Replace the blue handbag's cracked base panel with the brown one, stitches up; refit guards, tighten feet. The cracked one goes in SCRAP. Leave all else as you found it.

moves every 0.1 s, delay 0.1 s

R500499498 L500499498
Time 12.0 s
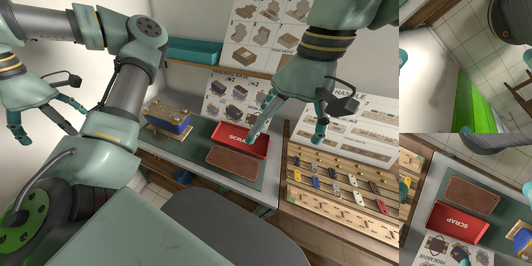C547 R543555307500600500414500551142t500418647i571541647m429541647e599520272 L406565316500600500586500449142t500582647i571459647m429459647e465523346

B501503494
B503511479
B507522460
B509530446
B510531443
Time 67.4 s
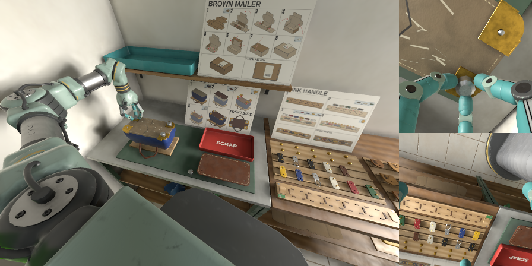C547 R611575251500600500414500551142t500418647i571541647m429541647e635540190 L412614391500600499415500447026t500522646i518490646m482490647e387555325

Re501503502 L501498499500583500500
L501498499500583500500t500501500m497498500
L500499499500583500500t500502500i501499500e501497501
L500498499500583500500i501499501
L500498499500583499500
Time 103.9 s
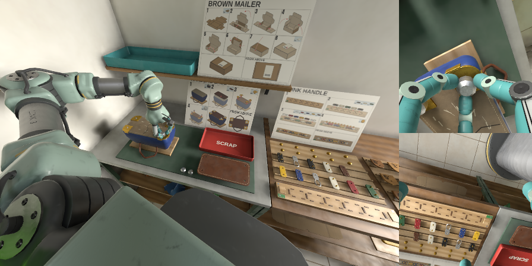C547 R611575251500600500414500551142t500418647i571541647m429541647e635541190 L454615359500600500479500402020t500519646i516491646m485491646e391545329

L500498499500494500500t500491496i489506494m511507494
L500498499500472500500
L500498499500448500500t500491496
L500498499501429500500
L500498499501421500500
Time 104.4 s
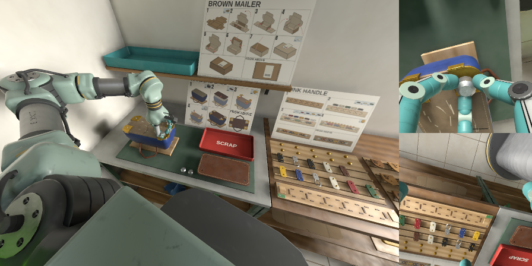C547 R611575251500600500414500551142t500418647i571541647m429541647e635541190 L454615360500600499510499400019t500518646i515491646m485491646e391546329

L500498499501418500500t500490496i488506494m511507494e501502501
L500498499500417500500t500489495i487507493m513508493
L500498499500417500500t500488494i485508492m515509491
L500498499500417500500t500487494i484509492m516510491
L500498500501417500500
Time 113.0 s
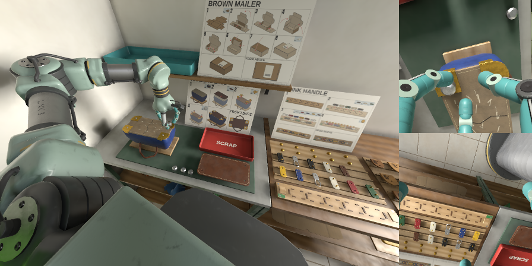C547 R611575251500600500414500551142t500418647i571541647m429541647e635541190 L461607371500600499498499400036t500526647i522487646m477487647e400539335

hold
hold
hold
hold
L500508499t500499500i499500500m501500500
L500517499t500496499i495503498m506503498
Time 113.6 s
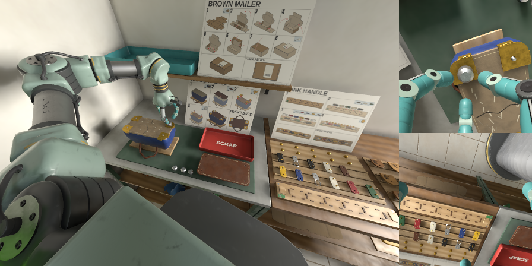C547 R611575251500600500414500551142t500418647i571541647m429541647e635541190 L459607378500600500493500400036t500526647i522487646m477487647e402539337

L500523499t500497500i497501500m503502500
L499522499t500496500i497502500m504502500
L499514499t500496501i498501501m503502501
L499507499t500496500i497502500m504502500
Lt500495500i496502500m504502500
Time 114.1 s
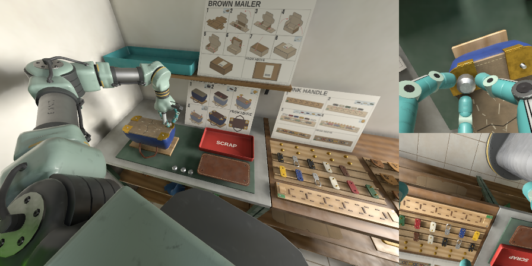C547 R611575251500600500414500551142t500418647i571541647m429541647e635541190 L459615378500600500493500400025t500521647i518489646m483490647e403542337

Lt500500499i496502500m505503500
Lt500498499i499501499m502501499
Lt500493497i493504496m508505495
Lt500488495i487508493m513508492
L500499499500496500500t500486494i485509492m516509491
L500499499500476500500t500487494
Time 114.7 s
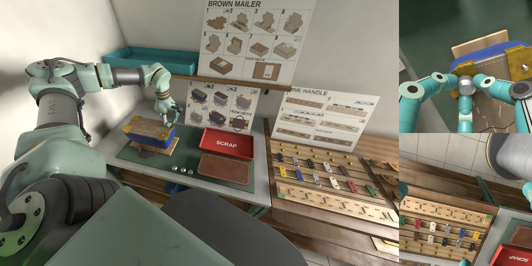C547 R611575251500600500414500551142t500418647i571541647m429541647e635541190 L459615378500600500493500400020t500519646i516491646m485492646e403542337

L499499499500451500500
L499499499500431500500
L499499498500421500500
L500499498500418500500e501503501
L500499498500417500500
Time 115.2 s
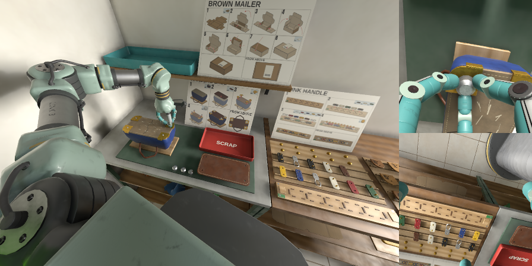C547 R611575251500600500414500551142t500418647i571541647m429541647e635541190 L459615378501600500551500414019t500518646i516492646m486491646e402544337

L500499498500417500500i485508492m514510492
L500498498500417501500
L500499498500417501500
L500499498500417500500
L500499499500417500500
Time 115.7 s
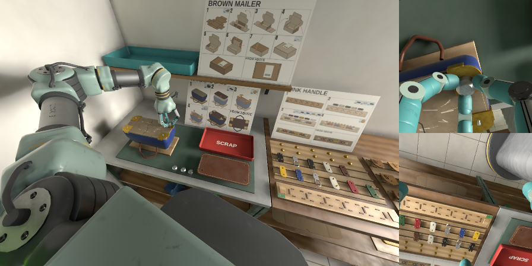C547 R611575251500600500414500551142t500418647i571541647m429541647e635540190 L459615377500600500598500519019t500518646i515491646m486491646e402546337

L500499499500417500500
L501499499500416500500m513511492
L501499499500416500500e504504503
L501499499500416500500
L500499499500417500500
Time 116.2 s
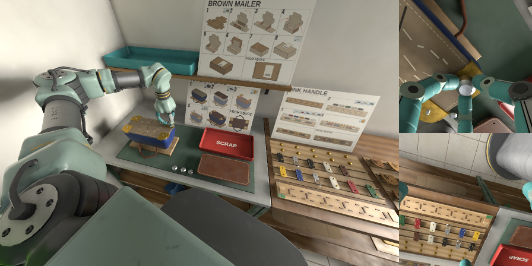C547 R611575251500600500414500551142t500418647i571541647m429541647e635540190 L459615377500600500535500594019t500518646i515491646m486491646e402548337

L500499499500417500500
L500499500500417500500
L500499500500417500500
L500499500500417500500
L500499500500417500500e503505502
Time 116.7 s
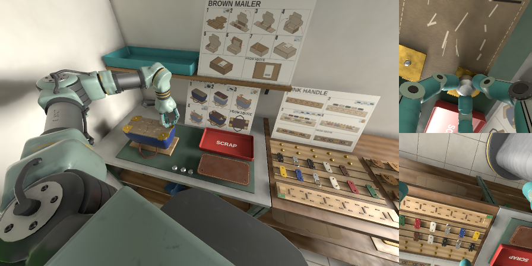C547 R611575251500600500414500551142t500418647i571541647m429541647e635540190 L460615378500600500423500564019t500518646i515491646m486492646e402551338

L499499500500417500500
L499499499500417500500
L499499499500425500500t500491496i489506494m510508494
L499498499500466500500t500497498i496502498m504503498
L499498498500515500500t500501500i501500500m499500500
